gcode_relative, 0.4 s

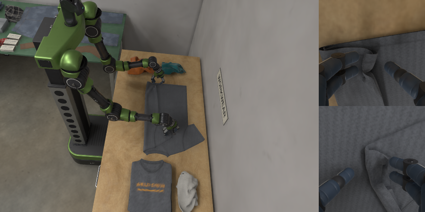R 687 -231 846, 3 0 -100, -95 -31 -3, 50, tips 0 -34 145, 12 33 147, -12 33 146. L 570 254 849, -4 0 -100, 97 -25 -3, 36, tips 0 27 146, 12 -26 147, -12 -26 146. Base. Camera 467 -1092 2432, 7 57 -82, 99 3 10

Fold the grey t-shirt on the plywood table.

T1 G91 G1 X-2.9 Y-0.3 Z-17.2 A-0.2 B1.3 C0.0 S50.5
T2 G91 G1 X-7.2 Y-3.1 Z-19.2 A-0.1 B0.8 C1.8 S36.0
